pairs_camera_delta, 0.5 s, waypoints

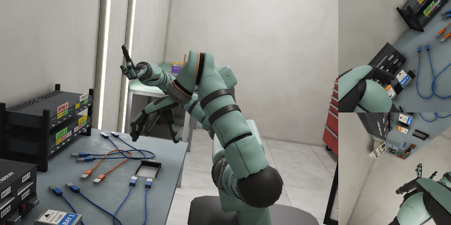R -144 -172 1180, -38 -62 -69, 4 73 -68, 61, tips 13 -11 103, 13 89 104, 5 37 63. L -33 62 915, -4 97 23, 99 7 -12, 81, tips 13 10 103, 18 -89 104, 3 -90 105. Base. Camera 561, 11 -97 -23

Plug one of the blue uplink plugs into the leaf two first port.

R: position x=-106 y=+34 z=+129 rotation rx=-36.3 ry=+33.8 rz=-59.8 thumb thumb_x=+0 thumb_y=+0 thumb_z=+0 index index_x=+1 index_y=+0 index_z=+0 middle middle_x=+0 middle_y=+0 middle_z=+0 | L: position x=+0 y=+0 z=+0 rotation rx=+0.0 ry=+0.0 rz=-0.1 | base forward=+0 left=+0 turn_left=+0.0
